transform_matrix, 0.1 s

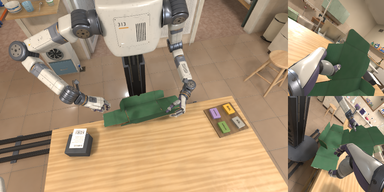R 276 -253 936, 0 -1 -100, 0 100 -1, 58, tips 15 10 125, 23 83 126, 6 83 125, -10 40 66, -21 39 60. L 381 132 926, 18 -95 -24, -98 -16 -9, 0, tips 21 -43 123, 21 -56 126, 5 -47 123, -12 -45 119, -27 -49 109. Base. Camera 804 -64 1762, -56 8 -82, 19 98 -4
right matrix: -1.000 0.001 -0.002 0.276 0.001 1.000 -0.010 -0.253 0.002 -0.010 -1.000 0.936; gripper: 0.058; thumb: 0.015 0.010 0.125; index: 0.023 0.083 0.126; middle: 0.006 0.083 0.125; ring: -0.010 0.040 0.066; little: -0.021 0.039 0.060
left matrix: -0.047 -0.982 0.182 0.381 -0.255 -0.164 -0.953 0.132 0.966 -0.091 -0.243 0.926; gripper: 0.000; thumb: 0.021 -0.043 0.123; index: 0.021 -0.056 0.126; middle: 0.005 -0.047 0.123; ring: -0.012 -0.045 0.119; little: -0.027 -0.049 0.109
base: 0.000 0.000 0.000

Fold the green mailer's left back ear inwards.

right matrix: -1.000 0.001 -0.003 0.276 0.001 1.000 -0.010 -0.254 0.003 -0.010 -1.000 0.936; middle: 0.006 0.084 0.125; ring: -0.010 0.040 0.067
left matrix: -0.021 -0.987 0.158 0.393 -0.259 -0.147 -0.955 0.131 0.966 -0.061 -0.253 0.923; thumb: 0.009 -0.070 0.108; index: 0.019 -0.033 0.114; middle: 0.005 -0.042 0.120; ring: -0.012 -0.046 0.119
